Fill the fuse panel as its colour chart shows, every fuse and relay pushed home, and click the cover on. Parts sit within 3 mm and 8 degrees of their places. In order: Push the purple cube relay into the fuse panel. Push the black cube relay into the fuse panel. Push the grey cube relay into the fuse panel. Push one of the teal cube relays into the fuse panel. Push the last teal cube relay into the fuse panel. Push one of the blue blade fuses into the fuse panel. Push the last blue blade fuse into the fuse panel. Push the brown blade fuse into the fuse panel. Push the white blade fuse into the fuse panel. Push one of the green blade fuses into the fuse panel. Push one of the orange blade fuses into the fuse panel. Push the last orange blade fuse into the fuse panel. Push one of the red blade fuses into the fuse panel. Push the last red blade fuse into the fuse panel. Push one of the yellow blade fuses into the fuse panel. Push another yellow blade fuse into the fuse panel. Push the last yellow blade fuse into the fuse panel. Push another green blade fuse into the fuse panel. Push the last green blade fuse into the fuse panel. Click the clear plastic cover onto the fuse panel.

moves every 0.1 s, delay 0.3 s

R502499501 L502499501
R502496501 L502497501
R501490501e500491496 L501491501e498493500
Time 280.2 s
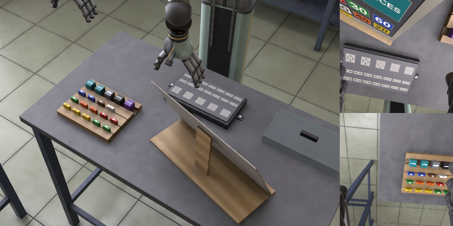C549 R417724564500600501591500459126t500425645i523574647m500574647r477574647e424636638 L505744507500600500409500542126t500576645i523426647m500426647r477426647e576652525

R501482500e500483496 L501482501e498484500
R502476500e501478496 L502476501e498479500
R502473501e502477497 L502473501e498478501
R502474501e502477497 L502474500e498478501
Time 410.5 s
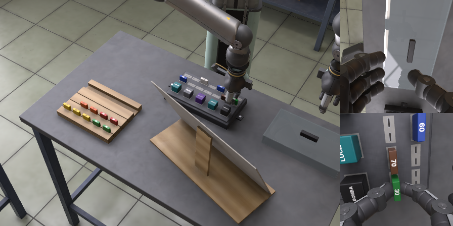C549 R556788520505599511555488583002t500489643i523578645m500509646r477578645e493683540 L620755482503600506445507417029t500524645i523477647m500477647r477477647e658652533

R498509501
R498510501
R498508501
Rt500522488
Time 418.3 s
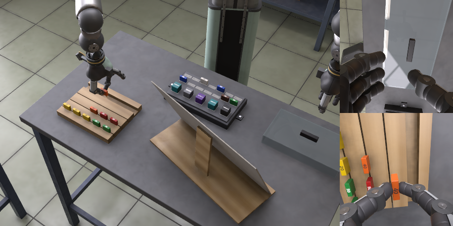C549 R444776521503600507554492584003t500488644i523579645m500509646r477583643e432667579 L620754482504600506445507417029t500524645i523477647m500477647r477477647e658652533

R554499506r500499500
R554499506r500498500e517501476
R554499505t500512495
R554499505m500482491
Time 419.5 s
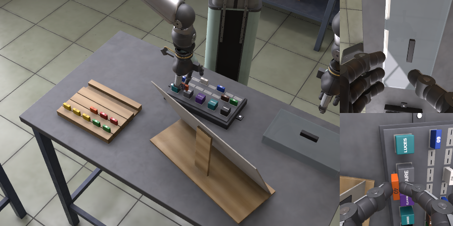C549 R515776527503600507554492584003t500488644i523579645m500509646r477577645e456672554 L620754482504600506445507417029t500524645i523477647m500477647r477477647e658651533

R531509504500500499500t500526485m500463474
R520512502i500499501r500499501
R509514502
R501514502
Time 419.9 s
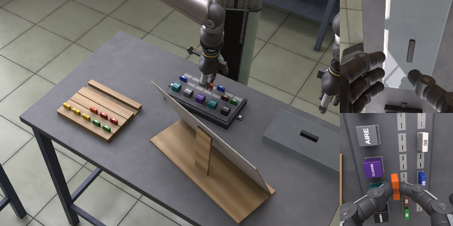C549 R536777529503600508554492584002t500488644i523579644m500508646r477579644e471675545 L620755482503600506445507417029t500524645i523477647m500477647r477477647e658652533

R499509501
R499503501
hold
hold
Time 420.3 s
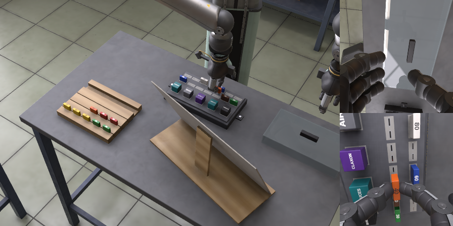C549 R542783529503600508555492583002t500489644i523578645m500508646r477578645e476680544 L620755482503600506445507417029t500524645i523477647m500477647r477477647e658652533

hold
hold
R498499501
hold
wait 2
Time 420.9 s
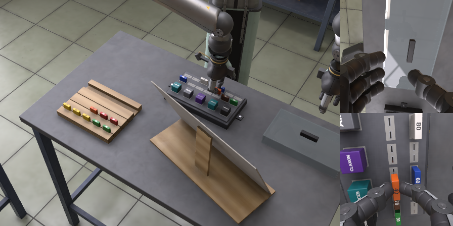C549 R542784529503600507554492583002t500489644i523578645m500508646r477578645e476680544 L620755482503600506445507417029t500524645i523477647m500477647r477477647e658652533

R500499501500501500500
R500500502501501500500
R499502502
R499504501
R499505501
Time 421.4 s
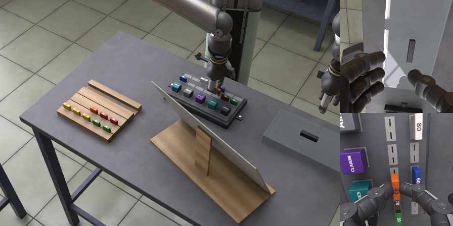C549 R541784529503600507555492583002t500489644i523578645m500508646r477578645e476680544 L620755482503600506445507417029t500524645i523477647m500477647r477477647e658652533

R500504502
R500504502
R499504501
R499504501
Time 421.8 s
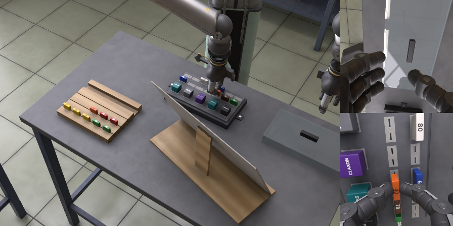C549 R541786530504600508555491583002t500489644i523578645m500508646r477578645e476681544 L620755482503600506445507417029t500524645i523477647m500477647r477477647e658652533

R499504501
hold
hold
R499504502
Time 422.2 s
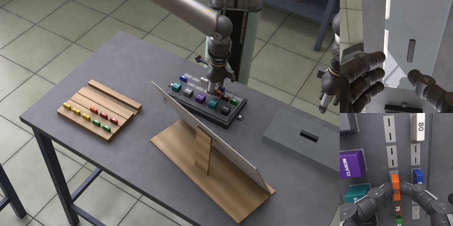C549 R542787530504600508555491583002t500489643i523578645m500509646r477578645e477682544 L620754482503600506445507417029t500524645i523477647m500477647r477477647e658652533

R499506502
R499508501
R499509501
R498510502
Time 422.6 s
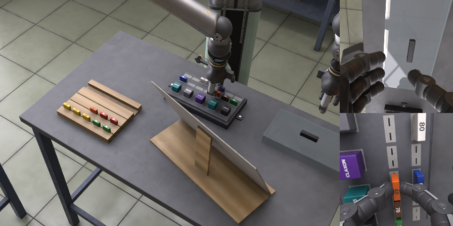C549 R542788530504600508555491583002t500489643i523578645m500509645r477578645e477683544 L620755482503600506445507417029t500524645i523477647m500477647r477477647e658652533

R499508501
R499507501
Rt500518491m500469482
R499504502t500506497m500488495
